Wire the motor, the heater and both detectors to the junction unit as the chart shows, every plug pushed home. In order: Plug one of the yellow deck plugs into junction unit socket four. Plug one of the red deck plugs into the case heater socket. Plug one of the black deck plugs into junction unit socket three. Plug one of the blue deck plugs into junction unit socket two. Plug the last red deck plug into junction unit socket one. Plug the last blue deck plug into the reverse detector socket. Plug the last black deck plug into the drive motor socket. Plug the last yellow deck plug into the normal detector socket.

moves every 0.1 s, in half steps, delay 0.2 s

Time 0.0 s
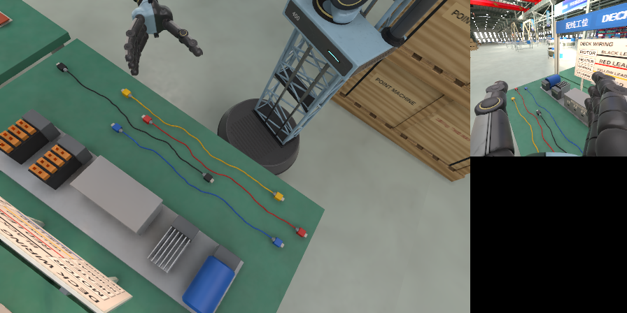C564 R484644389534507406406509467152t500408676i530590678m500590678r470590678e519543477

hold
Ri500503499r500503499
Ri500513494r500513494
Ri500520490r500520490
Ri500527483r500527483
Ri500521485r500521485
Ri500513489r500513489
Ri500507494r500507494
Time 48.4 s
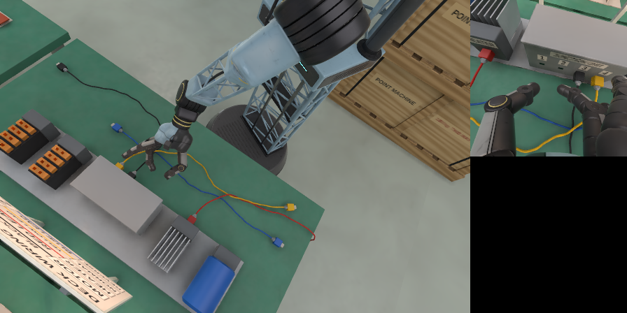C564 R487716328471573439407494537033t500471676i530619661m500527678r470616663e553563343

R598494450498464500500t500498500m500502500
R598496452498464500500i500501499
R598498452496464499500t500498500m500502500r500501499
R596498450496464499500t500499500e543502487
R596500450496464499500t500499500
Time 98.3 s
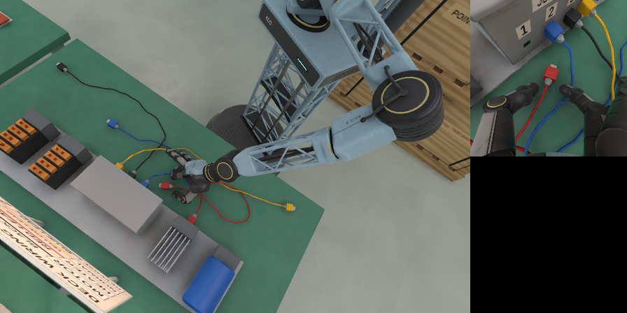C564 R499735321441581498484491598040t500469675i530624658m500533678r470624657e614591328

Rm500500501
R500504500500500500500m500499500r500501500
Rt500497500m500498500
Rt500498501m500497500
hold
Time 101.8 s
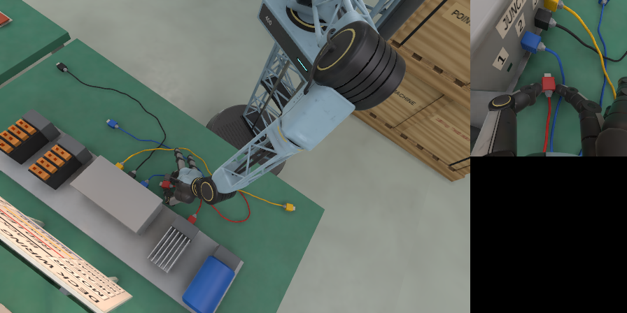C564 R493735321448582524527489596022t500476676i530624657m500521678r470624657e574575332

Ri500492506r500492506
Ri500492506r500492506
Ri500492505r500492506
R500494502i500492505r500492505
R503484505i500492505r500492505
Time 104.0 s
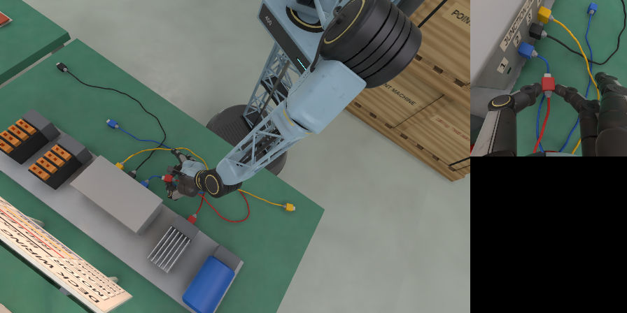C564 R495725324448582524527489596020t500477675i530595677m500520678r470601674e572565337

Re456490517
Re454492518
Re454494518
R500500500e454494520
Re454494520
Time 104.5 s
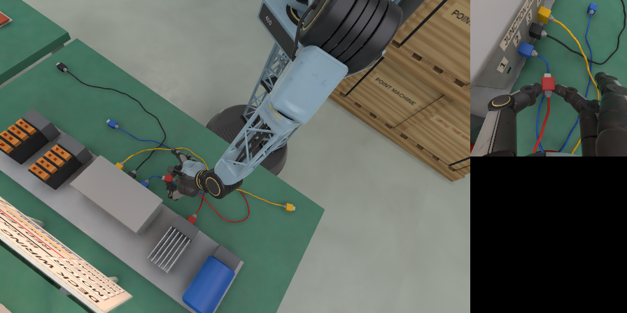C564 R495725324448582524527489596020t500477675i530595677m500520678r470601674e561562341

R500500500e452496522
Re449498524
Re447500525
R500500500498496500500e462498520
R502498502498490500500
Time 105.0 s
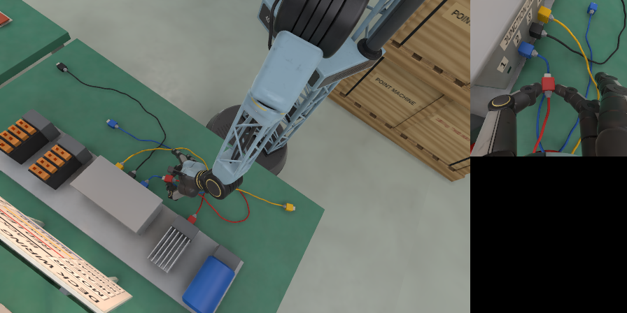C564 R495725324447582524527489596020t500477675i530595677m500520678r470601674e549561346

R503498505498482502500
R503496509497474506500
R500498510497466508500
R498498512497462508500
R496498510497462506500
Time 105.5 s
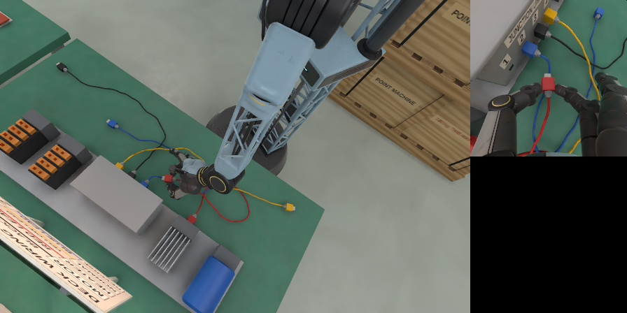C564 R495725324444581516516491598020t500477675i530595677m500520678r470601674e548559347

R495500505497462506500
R494504501495462505500e469500513
R494506499495460507500
R492506499495460507500
R494506497495458507500
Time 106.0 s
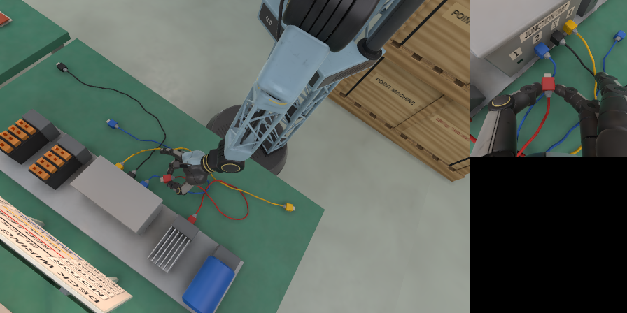C564 R494725325438578495484493598020t500477675i530595677m500520678r470601674e552558346

R494504497495458507500
R492504499495458507500
R492506497493460507500
R492506497493458505500
R492506497495458505500
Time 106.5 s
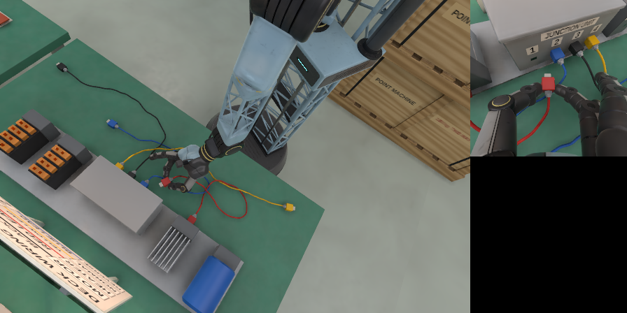C564 R492726324439573470451494587020t500477675i530595677m500520678r470601674e540560351

R490504498495462505500
R492504499495468505500
R494502499495476505500
R496500499497484504500
R496500499498492502500
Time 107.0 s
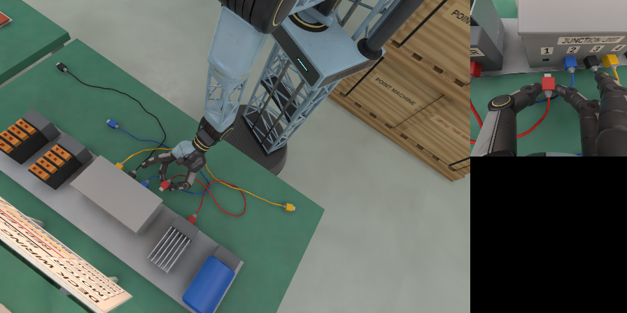C564 R491727323449569449426494567020t500477675i530595677m500520678r470601674e527564357

hold
hold
hold
hold
R490496490500498500500
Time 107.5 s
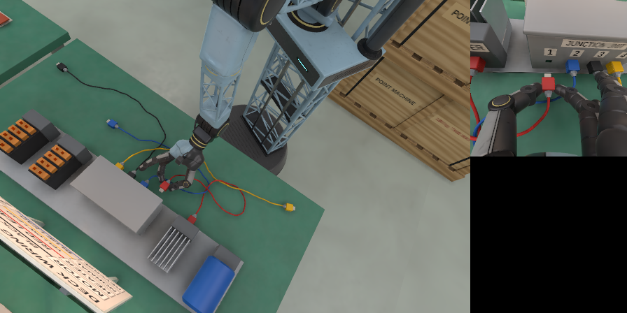C564 R490728323451568445421493561020t500477675i530595677m500520678r470601674e524565359

R481494480
R478494476e504494501
R481496479e507498497
R485496481
R488498486
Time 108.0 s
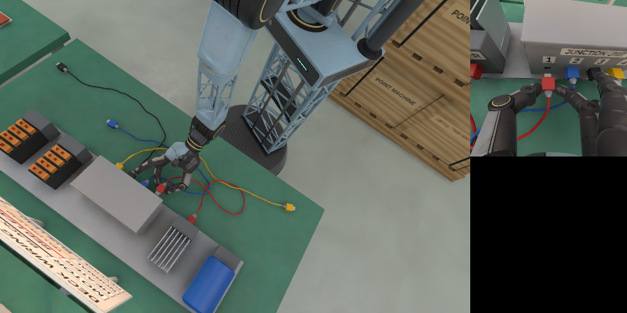C564 R487727319452568444421493561020t500477675i530595677m500520678r470601674e524565360

R490500486
R492500488
hold
R497498495
hold
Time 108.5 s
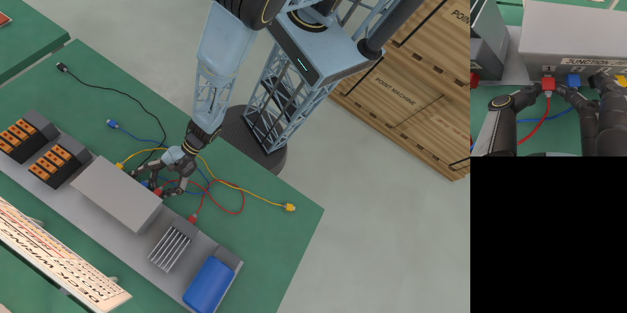C564 R485727316452568445421493561020t500477675i530595677m500520678r470601674e525565359

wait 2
R493500491
R490502486
R489502484
R487502482
R485502479
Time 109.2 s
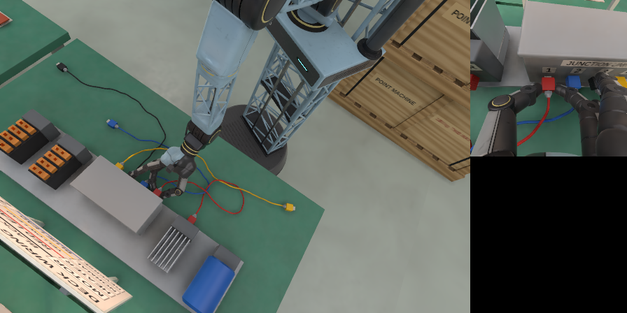C564 R484727315452568445421493561019t500477675i530595677m500520678r470601674e525565359

R487502482
hold
hold
R492498490
R495496495
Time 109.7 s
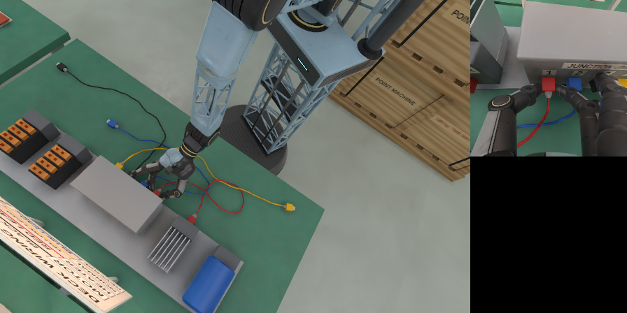C564 R484727314452568445421493561019t500477675i530595676m500520677r470601674e525565359

R498496500
R500494502
hold
hold
hold
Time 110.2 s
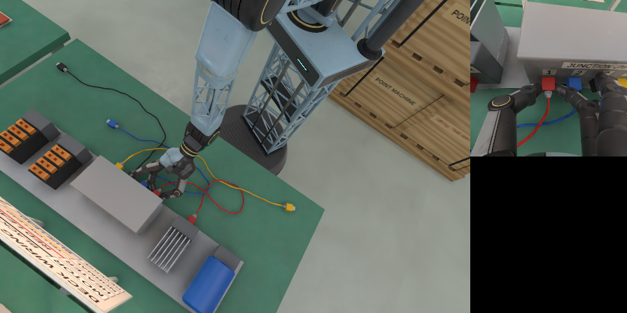C564 R484727314452568445421493561019t500477675i530595677m500520677r470601674e524565359

R500498500t500511496m500483494
R502498498t500499500m500499500
Rm500501500
hold
R505494505500504500500t500499500
R511486516502512500500t500500499
R517474531502522500500t500496500m500502499
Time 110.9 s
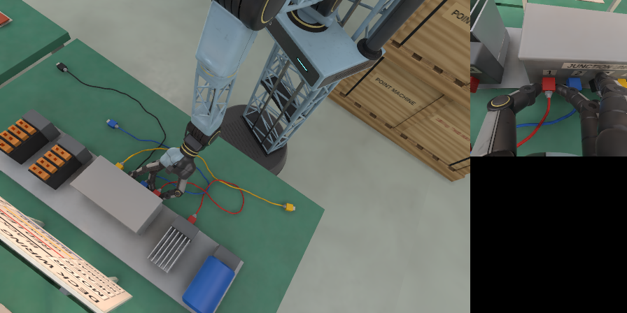C564 R484727314452568444421493561024t500475676i530595677m500523678r470601674e524565359

R519466542502528500500t500498500i500505497r500504497e545464485
R507466554500534500500t500495500i500512493m500505500r500510494e542464489
R494470560500538500500t500498500i500517490m500503500r500515490
R477480561502542500500t500497500i500519488m500504500r500515490
R466486553502542500500i500516489r500512491
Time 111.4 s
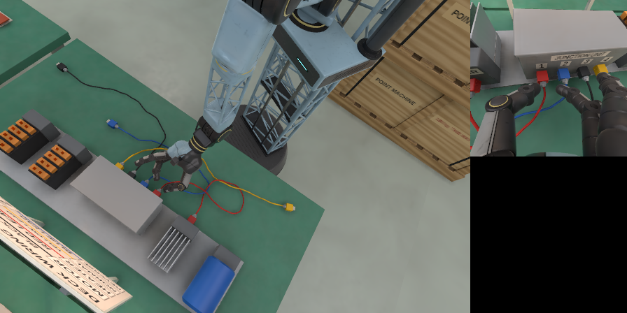C564 R487720322443568454433494574029t500472675i530600674m500525677r470605672e532558357

R461494550502540498500t500498500i500511491r500509493
R457496549502540498500t500498500i500506494m500502500r500505495
R455496549502542500500i500504497r500503497
R455496547502542500500t500498500m500502500r500504497
R455498547502540500500i500501499r500503497
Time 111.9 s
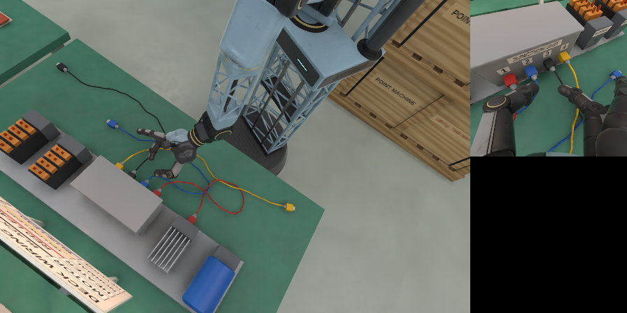C564 R480717334433569474459494591036t500469676i530621660m500528678r470622660e535554358

R453498549502540500500r500503497e512506488
R453500547502540498500
R456500543502540498500t500499500m500501500
R456502545502540498500
R453502549502542500500t500498500m500502500
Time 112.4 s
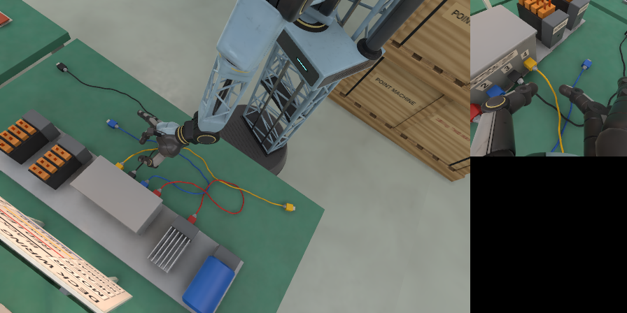C564 R467717348428570501495494600040t500467676i530624657m500530678r470624657e537555356

R453502547500542500500
R453502547500540500500
R453504547500538498500
R455506547502540498500t500499500m500501500
R454508545502540498500
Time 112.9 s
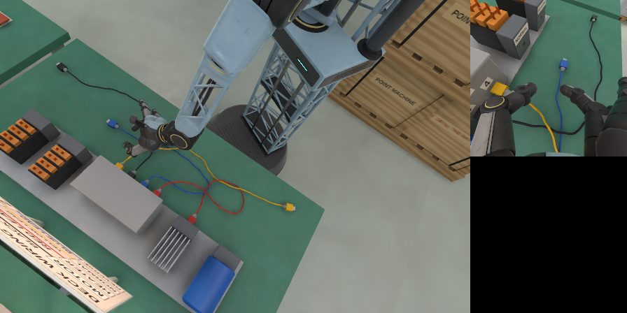C564 R455717360434570526530494595044t500466676i530624657m500532678r470624657e533559356

R454510545500538500500
R452518544500534500500
R454526543500530500500
R466528531500520498500
R481522517500512500500
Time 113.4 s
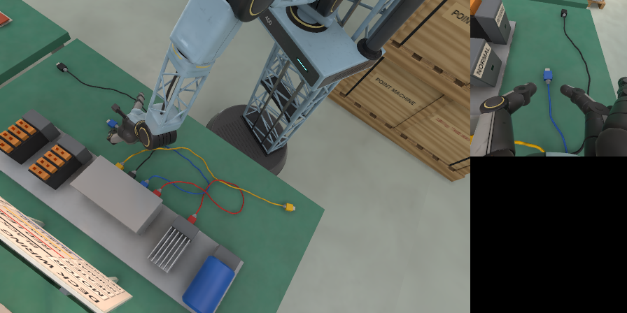C564 R445719371445571544557493582045t500465676i530624657m500533678r470624657e520564363

R493512507500506500500
R496506501
R496504501500502500500
hold
hold
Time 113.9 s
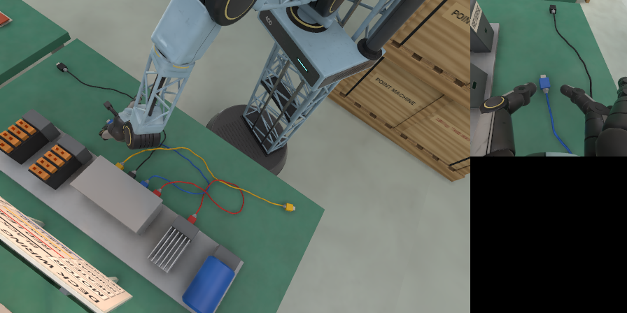C564 R439724376452571552568492573045t500465676i530624657m500533678r470624657e513571367

hold
hold
R495512505500494500500t500501500m500499500
R488526508500490500500t500503499i500499501m500496499r500499501
R486538512500490500500t500501500i500501500m500499500r500501500
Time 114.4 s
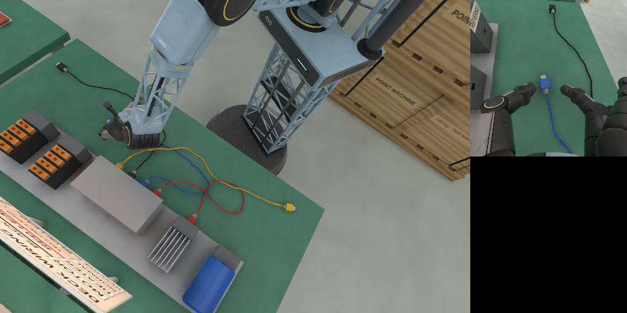C564 R439725377452571552568493573045t500465676i530624657m500533678r470624657e513571367

R484538511498492500500t500503500m500497500
R490536508t500505499i500498502m500493499r500498502
R495528505t500500501i500499501m500500501r500499500
R498518500t500502501m500499501
R500512500t500505501i500501499m500497501
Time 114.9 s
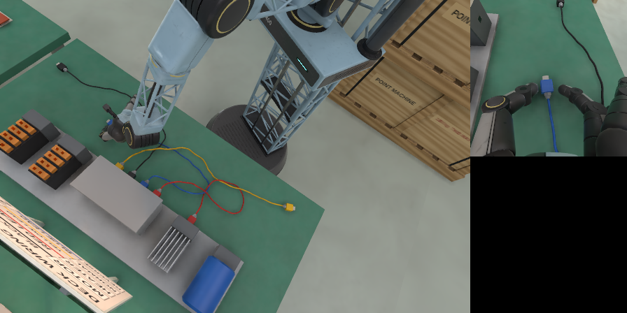C564 R435733379449571548563493577036t500469675i530624657m500528677r470624658e511577366

Rt500509500m500492500
Rt500511500m500489500
Rt500503499m500496499
R502500502t500509497i500495504m500486495r500503498
R502488502t500516493i500493506m500475488r500499501e507490497
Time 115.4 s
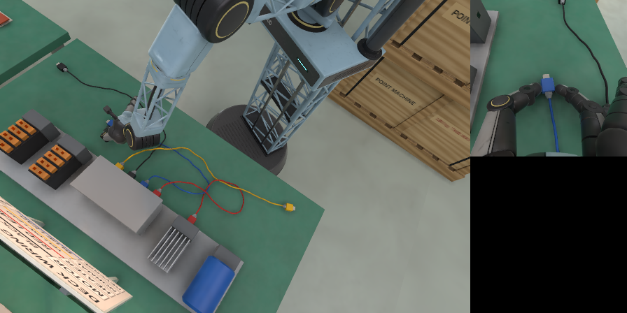C564 R435735378449571548563494577024t500475676i530625657m500522679r470619662e511580365

R502472500t500521491i500493506m500471486r500495504e508478499
R502460498t500515495i500492506m500480492r500491507
R502462498t500509497i500492506m500489496r500491507
R502472500t500508498i500492506m500489497r500493505
R502484500i500492505
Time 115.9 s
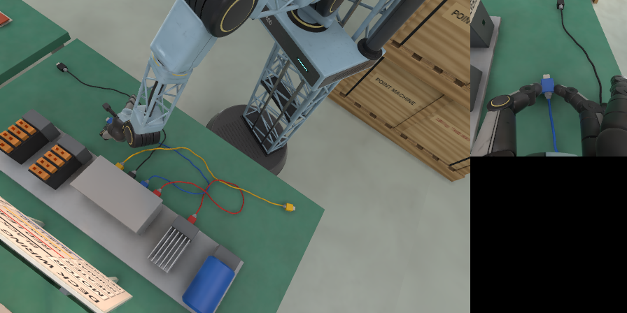C564 R436730378449571548563493577020t500476675i530615665m500520677r470614666e512576365

Ri500492505
R498498500i500492505m500488496
Ri500492504r500501499
hold
hold
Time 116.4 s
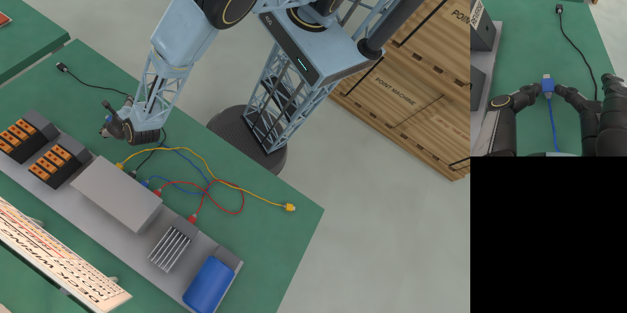C564 R436727378449571548563493577021t500476676i530603673m500520677r470606672e513572366

R500492500500494500500i500496502
R500482502500488500500
R493472505500480500500
R486468510500472500500
R473472516500464500500t500509496i500499500m500487495
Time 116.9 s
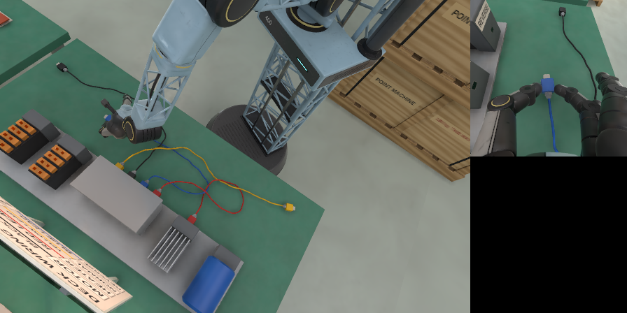C564 R436725378447571545559493580021t500476676i530596676m500520677r470603674e514570366

R464480518498462500500t500512496m500483494
R464492520498464500500t500514495m500480492
R466498519498466500500t500515494m500477491
R469502517498468500500t500517493m500475489e454488557
R465502516498466500500t500519492m500472487e432484586
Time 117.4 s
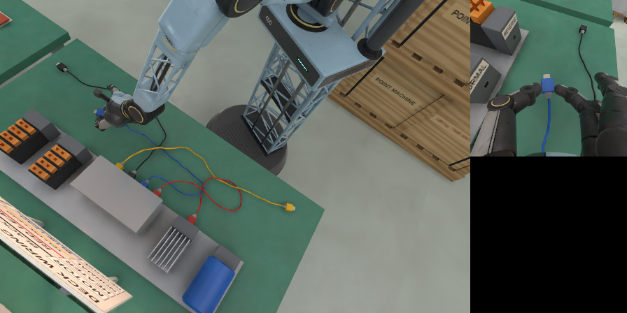C564 R428720382436572528533493594021t500476675i530594676m500520677r470603674e518564365

R460504519498464500500
R458504519498460500500
R458504517496460499500
R458502519496460499500
R456502521496458499500
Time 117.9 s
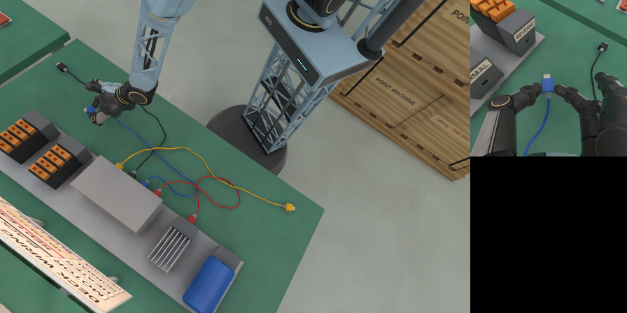C564 R419721386431572507502492600020t500477675i530594676m500520677r470603674e504562383

R456502519496458499500
R454502520496458499500
R452500520496458499500
R450502518496458499500
R451504512496458499500e461522633
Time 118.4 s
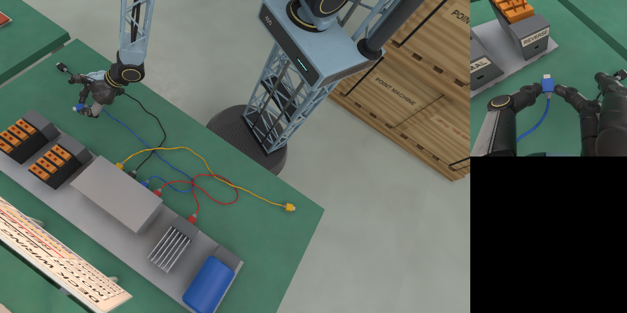C564 R408721390433572483469493595020t500477675i530594676m500520677r470603674e490562409

R453508504496458497500e464534636
R450510493496458499500
R451510488496462499500
R461512481496466499500
R471508479496472499500
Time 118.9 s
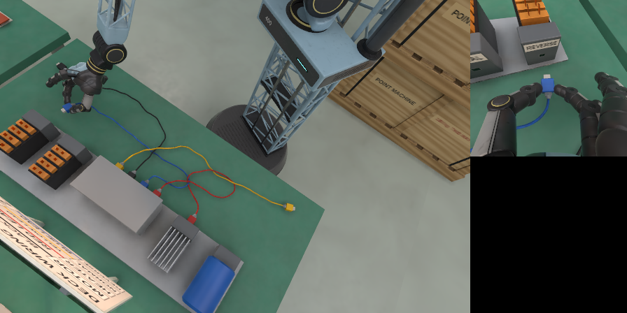C564 R397724390444573461438494578020t500477675i530594676m500520677r470603674e480568439

R481504482498480500500
R488500490498488502500
R493498491498492502500t500518493m500474489
R497500495t500516494i500499500m500477491
Rt500510496i500498501m500486495r500504497
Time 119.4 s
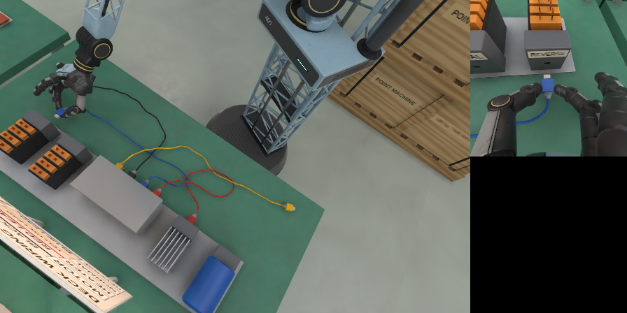C564 R392726387452573452425494566020t500477675i530594676m500520677r470603674e477580461

Rt500508498m500489497
Rt500508497i500500501r500505497
Ri500501500
hold
hold
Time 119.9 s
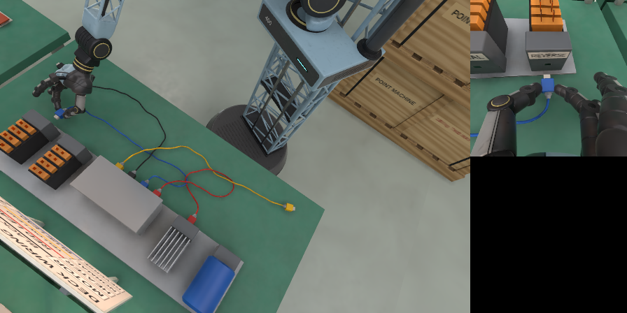C564 R391726386452573451424495565021t500476675i530594677m500520677r470603674e476582464

hold
hold
hold
R500498498
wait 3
R489500492500498500500
R480500484498496500500
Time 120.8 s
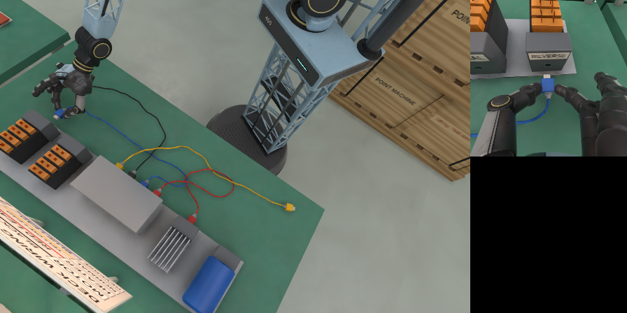C564 R391725386452573451424495565021t500476675i530594677m500520677r470607671e476582463

R479502482498496500500
R484500487
R490498486500498500500r500501499
R492498486
R492500486
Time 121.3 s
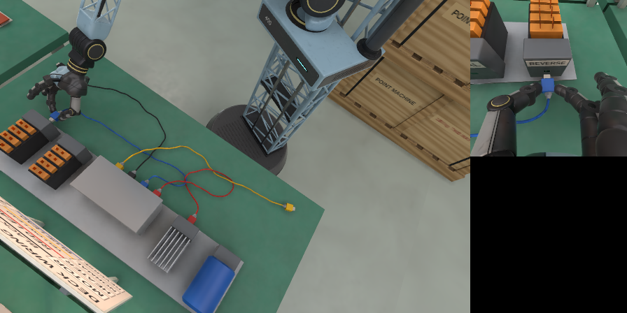C564 R388726383454573449423496564021t500476675i530594677m500520677r470607671e476587467

R494500489
R495500491
Rt500509497m500488495
Rt500511496i500501499m500485494
Rt500513496m500483493
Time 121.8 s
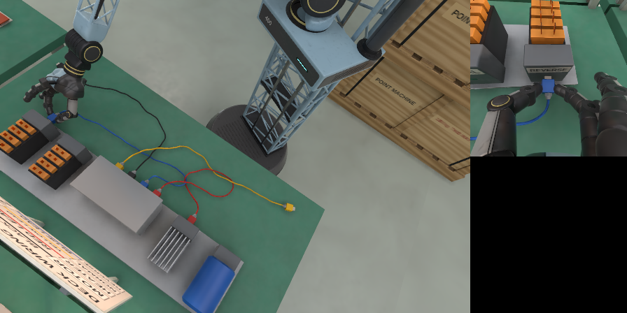C564 R386726380454573449423496563019t500477675i530594677m500519677r470603673e475589467

Rt500515494m500479491
R497500495t500518493m500475489
R492502490t500519493m500473488
R488502486
R487502483
R487502482
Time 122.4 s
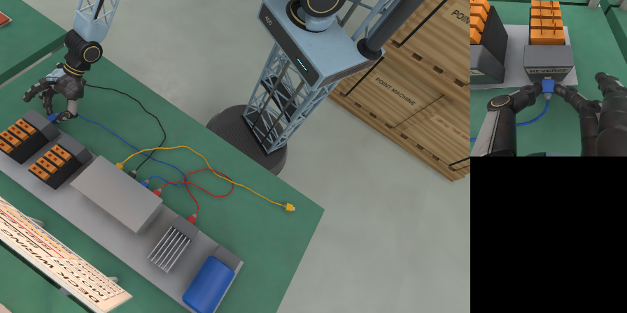C564 R386726380454573449423496563019t500477675i530595676m500519677r470603673e475590466

R485502479
R487502483
R489502482
R491502484
R495500491
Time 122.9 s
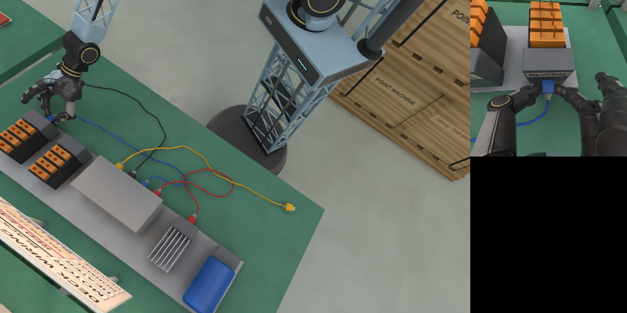C564 R385726379454573449423496563019t500477675i530595676m500519677r470603673e475591466

R498498498
R502498500
R502496500
R502498500t500518493m500471487
R500498500
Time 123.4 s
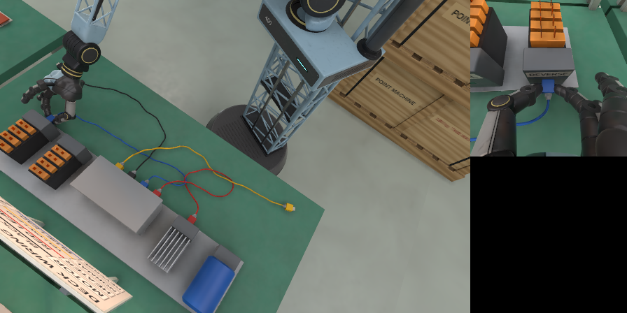C564 R385726379454573449423495563020t500477675i530595676m500520677r470603673e475590466

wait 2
R500500500t500510497m500483494r500503498
Rt500501500m500498500r500501500
R500502498t500499500m500501500
R500502498
R506498503500504500500t500500499m500500499r500500501
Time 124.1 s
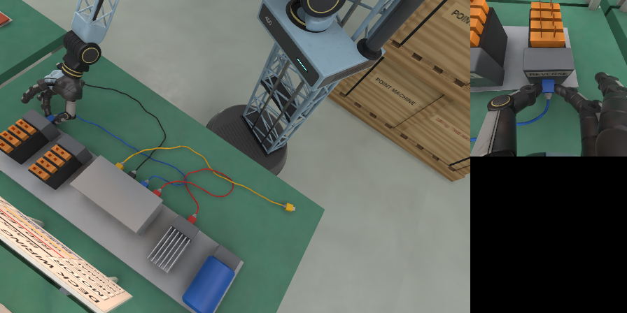C564 R385726379454573449423495563021t500476675i530595676m500520678r470603673e475590466

R510492512500512500500m500499500r500501500e504448442
R517482521500522500500t500497500i500504498m500503500r500502499e510418396
R519474530500530500500t500498500e519406377
R517470542502536500500t500496500i500509496m500505500r500506496
R513472551502540502500t500498500i500515492m500502500r500509494
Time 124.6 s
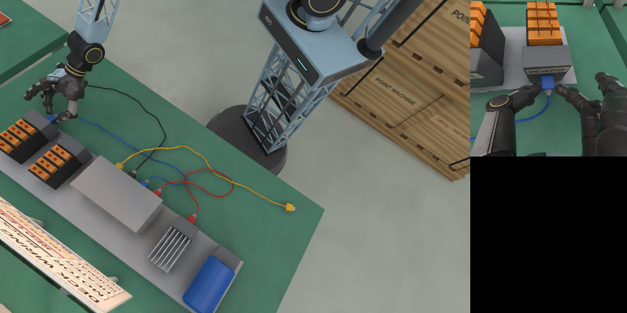C564 R387725381451572452427496569025t500474675i530596676m500523678r470604673e476582457

R509478554504540503500t500497500i500516490m500503500r500514489
R505484554504540503500t500498501i500516489r500512491
R499488551504542501500t500497501i500513490m500503500r500507494
R497494550502542500500i500509493r500505496
R493494550502542502500t500498500m500502500r500507494
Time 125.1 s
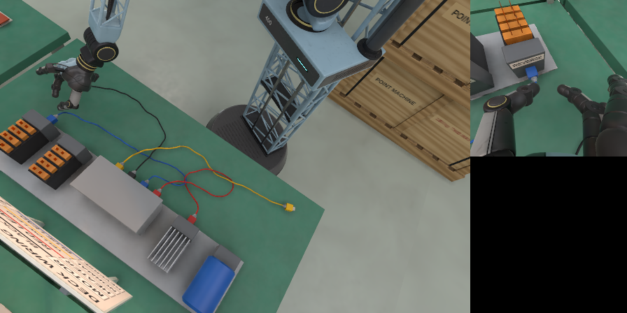C564 R390718393437571469452496588034t500470675i530615665m500528678r470615665e482566432

R491498551504542503500t500498500i500502498
R489500549504542503500m500501500
R490502547504542501500i500501499m500501500
R491502549504542501500t500499500i500504497m500501500r500501499e527524401
R491500549504542503500t500498500m500502500e533530394
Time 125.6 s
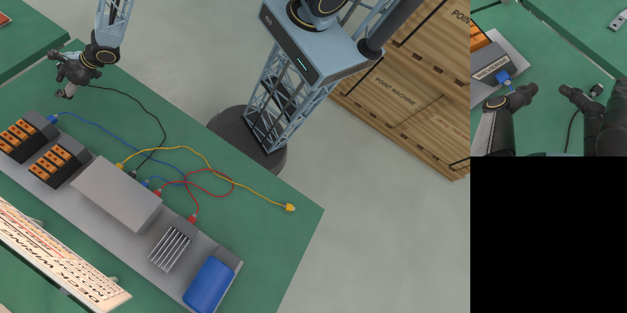C564 R388717405430571490482496598039t500468676i530623658m500530678r470624658e487564414

R492502547504542503500i500502498m500501500
R490504547504542501500m500501500
R489504549504542501500m500501500
R490504547504540501500t500499500
R491504539504536503500m500501500
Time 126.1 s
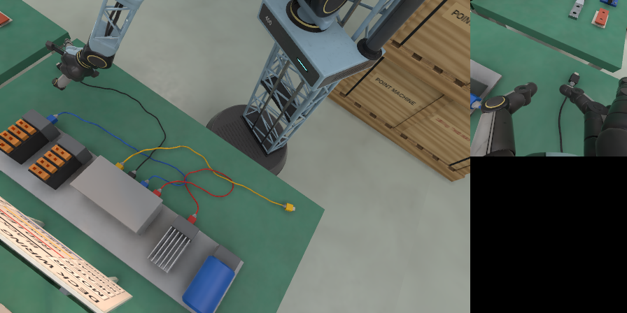C564 R385717418431570517520495598043t500466676i530625656m500532678r470623658e493571393

R490504533504530503500
R491504529504528503500t500499500m500501500
R491506529504528501500
R489508527504526501500
R489510529504526501500e535632459
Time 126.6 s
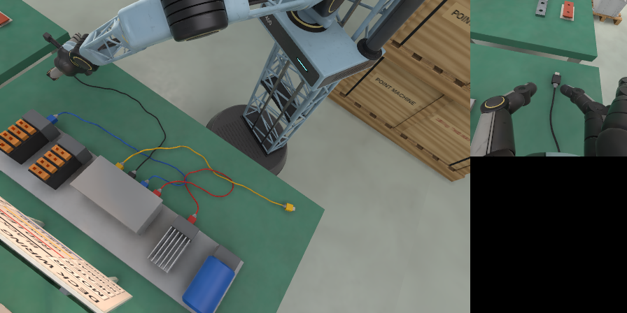C564 R383718429439570537547495588045t500465676i530625656m500533678r470623658e504593368

R484516534504526503500e521618485
R482524533504526503500e508618503
R486526522502520500500e502598511
R490520512502514500500e502564511
R495510507502508502500e499534508
